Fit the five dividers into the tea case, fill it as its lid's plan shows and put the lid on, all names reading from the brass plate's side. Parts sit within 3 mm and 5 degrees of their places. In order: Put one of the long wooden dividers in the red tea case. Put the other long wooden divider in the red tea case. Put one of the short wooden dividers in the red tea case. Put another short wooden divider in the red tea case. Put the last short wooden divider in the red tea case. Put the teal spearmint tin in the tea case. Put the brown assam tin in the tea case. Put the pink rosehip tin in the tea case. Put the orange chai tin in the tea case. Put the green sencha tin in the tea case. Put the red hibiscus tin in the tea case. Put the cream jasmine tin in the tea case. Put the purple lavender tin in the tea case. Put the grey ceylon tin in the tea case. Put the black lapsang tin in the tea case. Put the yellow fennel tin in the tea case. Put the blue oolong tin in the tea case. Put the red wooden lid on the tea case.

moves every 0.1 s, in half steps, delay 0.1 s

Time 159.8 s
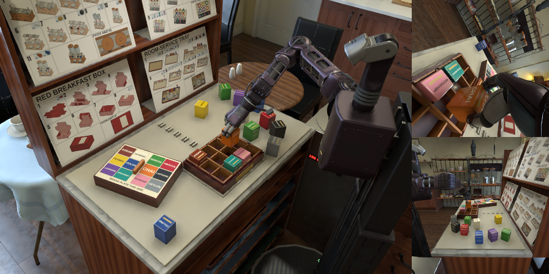C540 R530707511475594522434500425047t513509604i519568605m506568605r492535547l482535543e595647569

R503500497
hold
hold
hold
hold
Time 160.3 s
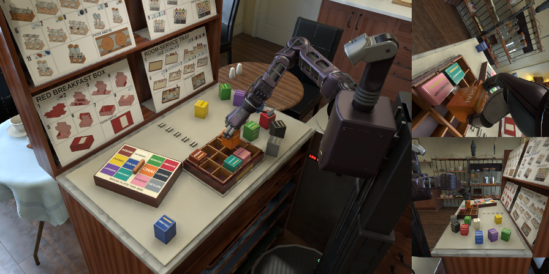C540 R530707510474594522434500425047t513509604i519568605m506568605r492535547l482535543e595647569

R500500500
hold
R500500497t502522497m499488498r499501500
hold
hold
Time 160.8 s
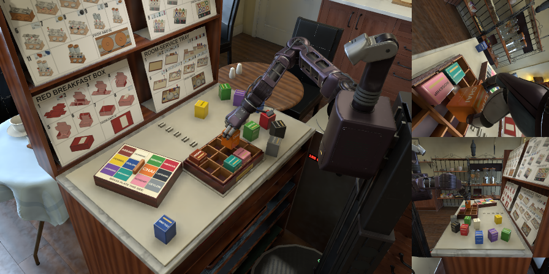C540 R530707511474594522434500425047t513509605i519568605m505568605r491536547l482535543e595647569

R501510501493498498500
R501520504484498498500
R501526507480500500500
R501526507480500500500
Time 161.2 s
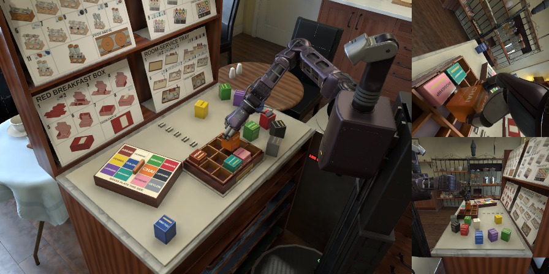C540 R530711511475596514434493425047t514509605i519568605m505568605r491536547l481535543e598650571

R501524504486500500500
R500522503
R500520506e500500500
R500518508503500500500
